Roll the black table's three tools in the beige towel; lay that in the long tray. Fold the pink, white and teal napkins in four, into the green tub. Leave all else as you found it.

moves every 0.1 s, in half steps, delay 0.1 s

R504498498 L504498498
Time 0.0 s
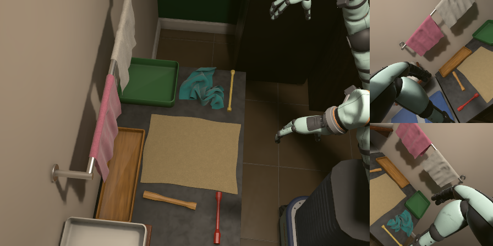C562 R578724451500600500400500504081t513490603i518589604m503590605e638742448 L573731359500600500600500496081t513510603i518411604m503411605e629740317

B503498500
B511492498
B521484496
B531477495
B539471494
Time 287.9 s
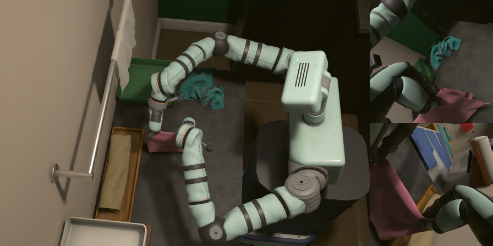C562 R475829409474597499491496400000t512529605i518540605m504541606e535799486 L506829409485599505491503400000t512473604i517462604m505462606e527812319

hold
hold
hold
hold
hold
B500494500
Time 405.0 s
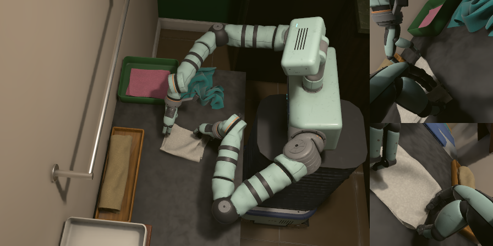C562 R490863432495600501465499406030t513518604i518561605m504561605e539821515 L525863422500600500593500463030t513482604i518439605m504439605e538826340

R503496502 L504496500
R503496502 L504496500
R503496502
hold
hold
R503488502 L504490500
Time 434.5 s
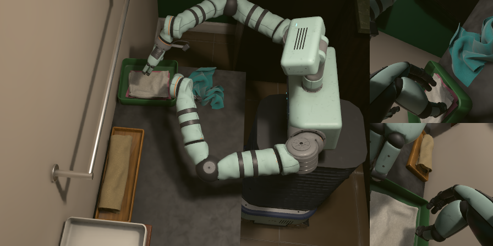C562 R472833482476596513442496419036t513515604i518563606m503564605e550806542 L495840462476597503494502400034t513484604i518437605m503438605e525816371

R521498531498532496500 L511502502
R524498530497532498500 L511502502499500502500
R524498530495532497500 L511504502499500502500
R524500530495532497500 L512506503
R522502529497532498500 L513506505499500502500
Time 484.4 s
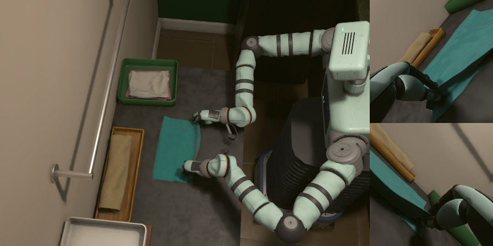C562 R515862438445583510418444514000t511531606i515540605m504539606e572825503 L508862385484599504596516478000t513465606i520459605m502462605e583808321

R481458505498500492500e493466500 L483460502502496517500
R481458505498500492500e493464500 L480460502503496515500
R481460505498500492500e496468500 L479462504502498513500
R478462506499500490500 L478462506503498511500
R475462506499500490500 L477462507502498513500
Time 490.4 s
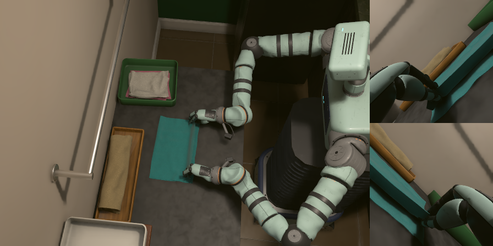C562 R512863439444582510419443514000t511531606i515540605m504539606e573827503 L506863384444582510581557486000t513465606i520459605m502462605e591824316

hold
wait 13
R503496502 Lm502505497
R503494502t503516494i502493497m500498497 L504494500t501485494i497508496m501501498
R504492500t502502498i503504500m500509499 L504492500t501500498i498497499m500490500
Rt502492499i502514501m500513500 L504492500t500508499i498487500m500484500
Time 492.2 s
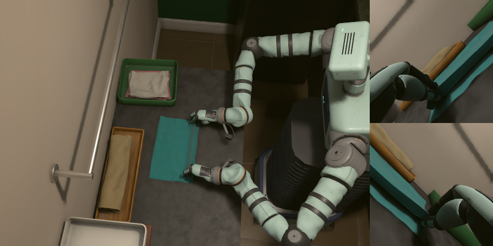C562 R512863438444582510419443514000t511531606i515541605m504539606e573828503 L506864384444582510581557486000t513465606i520458605m504461605e591825316

R506494501t501489499i501515501m500515500 L506492501t501514499i498486500
R506494501t501489500i501514500m500511500 Lt501515499i498486500m501488500
R506494501t500495500i500506500 L504494500t500508500i499494500m500495500
L506494501
R503496502 Li500501500
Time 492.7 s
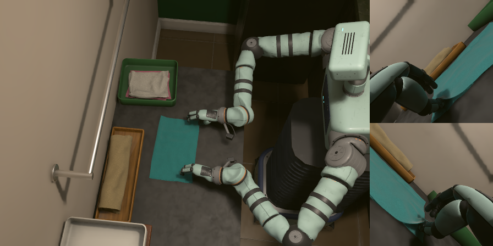C562 R513862438444582510419443514022t513522604i518557605m503556605e573828503 L507863384444582510581557486023t513478604i517442605m504443605e592824315

R503496502i500499500
hold
hold
R509496501 L509496501
R519496499 L517496498
R526494499499500497500 L524494495499500497500
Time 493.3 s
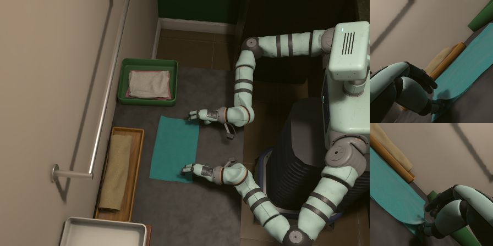C562 R514862438444582510419443514022t513522604i517556606m503557605e573828504 L508862384444582510581557486023t513478605i517443605m503443605e592824315

R529492498499500495500e502502501 L529492494500500496500
R528488500500498493500e500494507 L527488493499502495500
R527484502499494490500 L525482494496506491500
R522478502499492490500 L520476493497510489500
R517472503499490490500 L515472495497510489500
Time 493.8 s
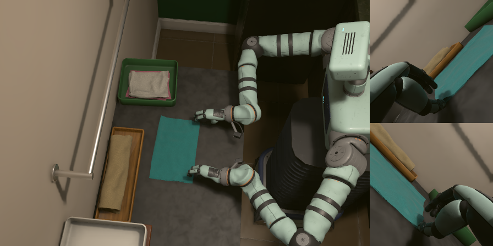C562 R521860438448585508416448512022t513522604i517556606m503557605e573828506 L515861382448585510583553483023t513478605i517443605m503443605e596819312

R512468503499490490500 L511468497497510489500
R510468503499490490500 L509466496499510490500
R507468504498492492500 L506470497498508492500
R507472504499494495500e497474512 L504474498499506495500
R504478505500496496500 L503478499499504497500
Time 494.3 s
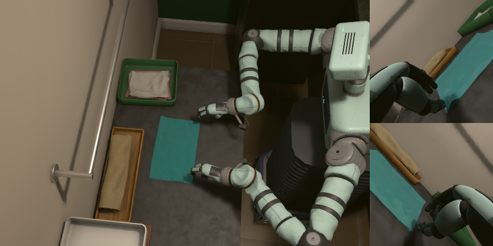C562 R524853438456590503411456505022t513522604i517556606m503557605e573823510 L518853381457590513586545475023t513478605i517443605m503443605e599808310

R501486503 L502484501499502497500
R502490501 L502490501
hold
hold
hold
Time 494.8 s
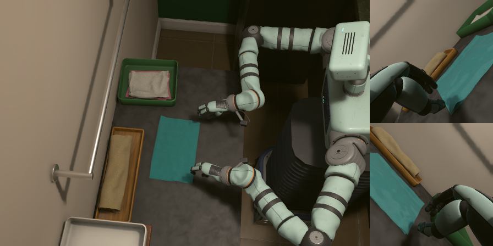C562 R524850438458591502410458503022t513522604i517556606m503557605e573820511 L518850380459590513586543473023t513478605i517443605m503443605e599805309

R501496503499494497500t500495500i500506500m500505500 L501494505497508498500t500505500i500494500m500494500
R500492504501490494500t500491500i500509500m500509500 L500490507496518495500t500509500i500491500m500491500
R499488506502486492500 L498488511493524491500t500508500
R499488506502482489500 L497488512493528489500
R498488508502482489500 L498488515493532489500
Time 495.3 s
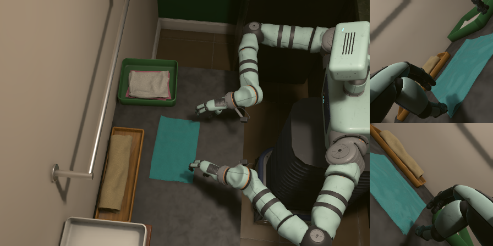C562 R524849439462593500408462495038t513514605i518565606m503565605e573818514 L517849382466593515583537459038t513486605i517435605m503435605e599802310

R499488506502482489500 L498488515492532490500e479470516
R497490505502482489500 L496488514492532490500
R497490505502482489500 L496488514493532489500
R497490505503482488500 L497490517493530489500
R497492505502482489500 L496492519492532490500
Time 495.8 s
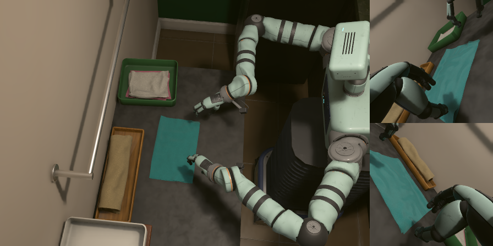C562 R523847440472596496406472478040t513513604i518565606m503566605e574813519 L516847385481597516570525433040t513487605i517434605m503434605e594795313

R498494503502482489500 L498494520492534490500
R496496502503480490500 L497496521491532492500
R496496502504480493500 L497496521491532495500
R498496503504480493500 L497496521493534496500
R499494502504478493500 L498498522492534498500
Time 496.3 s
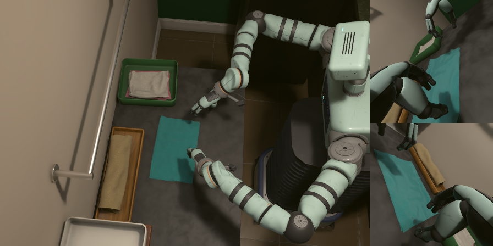C562 R521847440482598496410482460040t513513604i518565606m503566605e575811522 L515847390492599512547515413040t513487605i517434605m503434605e586798319

R497494501506478494500 L497500524491532499500
R497496501506478494500 L496500523491532499500
R497498501506478494500 L496500523490532497500
R499498502506480494500 L495500525490532497500
R499496502506480494500 L495500525491532499500e459504550
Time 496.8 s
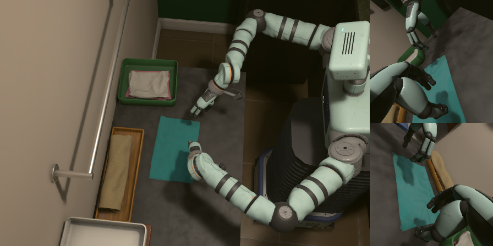C562 R520847440489599498420490441040t513513604i518565606m503566605e575809522 L513848396498600506518506402040t513487605i517434605m503434605e577802327

R499496502504482493500 L496502523491530499500
R499496502503484495500 L497502521492526498500
R499496502504488498500 L498502515494518499500
R500498500503492499500 L498500511497512501500
R502496501501496498500
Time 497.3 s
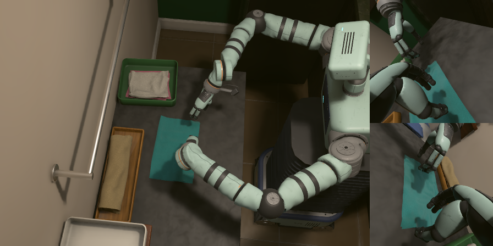C562 R519847440493600501429496430040t513513604i518565606m503566605e575809521 L511849401500600500494500400040t513487605i517434605m503434605e569803338

hold
hold
R502498501
hold
L504498500
L509496501 B502500500
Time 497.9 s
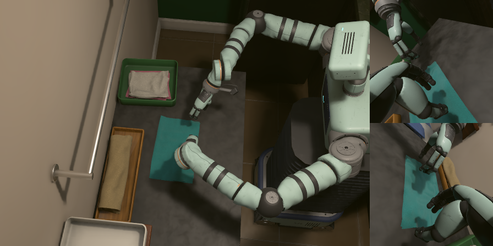C562 R519847440494600501430497429040t513513604i518565606m503566605e574809521 L511849401500600500493500400040t513487605i517434605m503434605e569804339

L512496500 B504500500
L512498500498502499500 B506500500
R502498501 L515498502 B508500500
L518496501500500500500 B509500500
L522496499 B510500500
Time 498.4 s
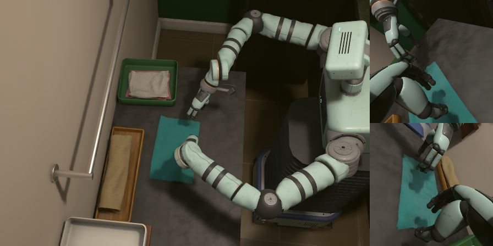C562 R516847440494600501430497429040t513513604i518565606m503566605e572809521 L511849401500600499492499400040t513487605i517434605m503434605e567803338

L527496497 B511500500
L529498498 B512500500
L529498498 B513500500
L531498499 B514500500
L531496499 B515500500
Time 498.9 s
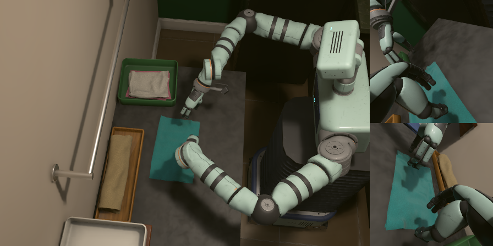C562 R510847441494600501430497429040t513513604i518565606m503566605e566809521 L512849401499600500492499400040t513487605i517434605m503434605e564803333

L532496498 B516500500
L533498499 B516500500
L533498499 B516500500
L534496497e513490487 B517500500
L534496497 B517500500
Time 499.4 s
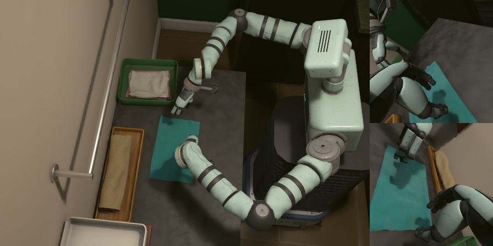C562 R501847442494600501430497429040t513513604i518565606m503566605e557809522 L511849401499600500492499400040t513487605i517434605m503434605e560802328

L532498500 B516500500
L531496499 B515500500
L532496498 B514500500
L532496498 B514500500
L528496500 B513500500
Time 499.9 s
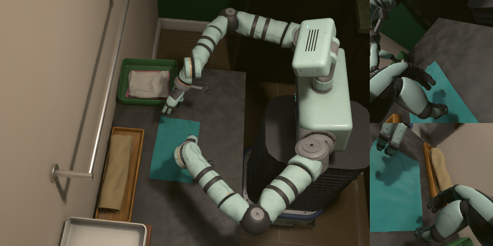C562 R493847443494600501430497429040t513513604i518565606m503566605e548809523 L511849401499600499492499400040t513487605i517434605m503434605e556799325

L523498500 B512500500
L522498499 B511500500
L521496500 B509500500
L518496501 B507500500
L516496500 B506500500
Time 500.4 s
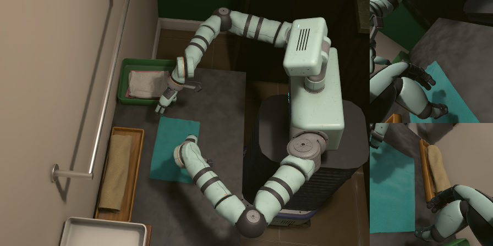C562 R486847443494600501430497429040t513513604i518565606m503566605e542809524 L511849401500600500492499400040t513487605i517434605m503434605e553798323

L512496500 B505500500
L507498500 B504500500
L504498500
hold
hold
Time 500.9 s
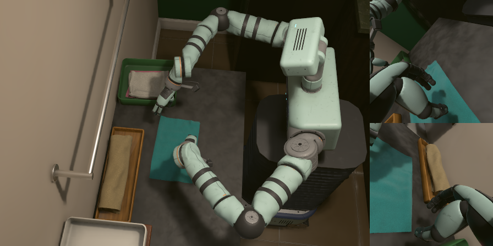C562 R484847443494600501430497429040t513513604i518565606m503566605e540809524 L510849401500600500492500400040t513487605i517434605m503434605e552798322

hold
hold
hold
R499498490500494500500 L501498503
R498498480500486500500 L501498505
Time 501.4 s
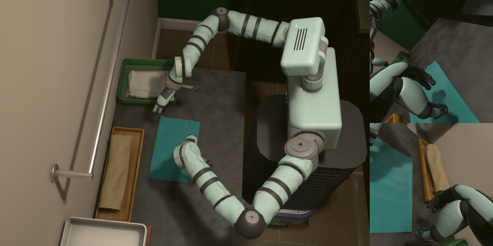C562 R485847443494600501430497428040t513513604i518565606m503566605e540809524 L510849401500600500492500400040t513487605i517434605m503434605e552798322

R495498469500480500500 L502500508500502500500
R494500462502474501500 L503502511
R495504458502472501500 L500506512500502500500
R495504458500472500500 L499506513500504500500
R496506460500472500500 L501506514
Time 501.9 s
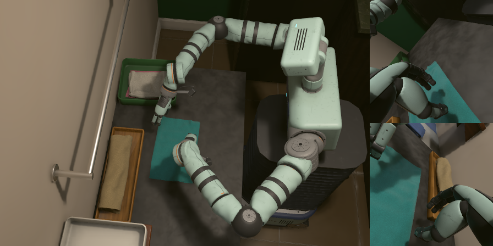C562 R483848433494600501448498415040t513513604i518565606m503566605e537811515 L510851404500600500490500400040t513487605i517434605m503434605e550799323

R497508461499472502500 L502508513500502500500
R500510461499474502500 L502508513500502500500
R500514461500478500500 L501508514500502500500
R502516462499480502500 L501510514499502502500
R502520464499480502500 L499512513499502502500
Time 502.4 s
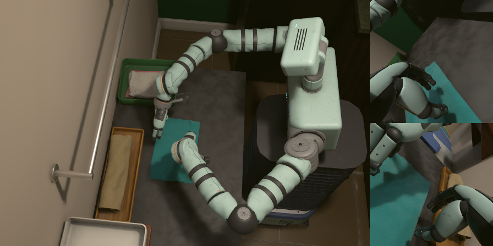C562 R481852421495600500470498404040t513513604i518565606m503566605e535815502 L510854407500600499488499401040t513487605i517434605m503434605e547801326

R501526470499480502500 L499516513500502500500
R501528475499480502500 L502520513500502500500
R501530482500486500500 L503522511
R503528490 L501524505
R504522498 L502520504
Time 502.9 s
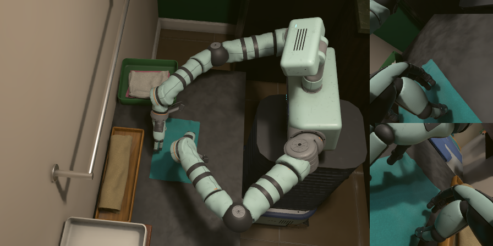C562 R481860414495600499486498401040t513513604i518565606m503566605e536820490 L509860410500600499486499401040t513487605i517434605m503434605e544805328

R503514502 L502514504
R503506502
hold
R503496502
hold
L503498502
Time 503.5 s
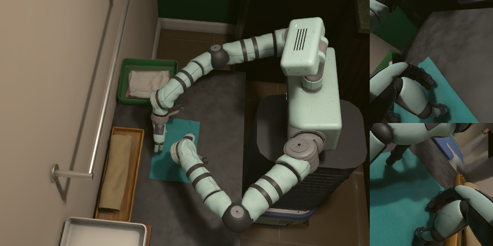C562 R481863414495600499486498401040t513513604i518565606m503566605e536822489 L509863410500600499486499401040t513487605i517434605m503434605e544807328

R503498502 L503500502
R503502502 L502502501
R503504502 L502504501
R503506502 L502506501
R503506502 L502506501
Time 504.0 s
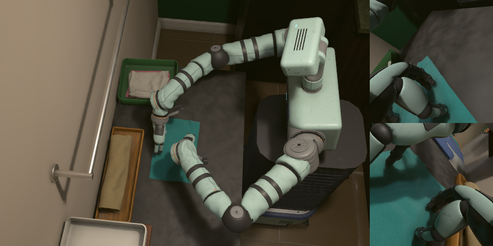C562 R481865414495600499486498401040t513513604i518565606m503566605e537822488 L509865410500600499486499401040t513487605i517434605m503434605e544807328

R503504502 L503504502
R503502502 L503502502
R503504502 L502504501
hold
R501504503 Li501499501
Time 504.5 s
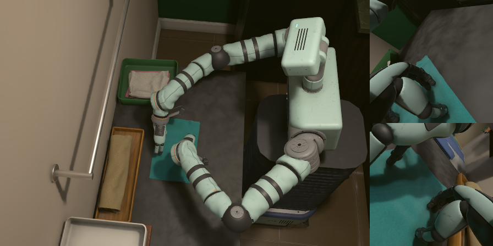C562 R481866413494600499486498401040t512513604i517565606m503566605e537823488 L509865410500600499487499401040t513487605i517435605m503435605e544808328

Rt502500500
hold
Rt501503500i500497500m500497500 Lt500496500i500502501m500502501
Rt501505500i500495500m500495500 Lt500494500i500505500m500505500
Ri500495500m500495500 Li500506500
Ri500494500m500495500 Lt500495500i500507500m500505500
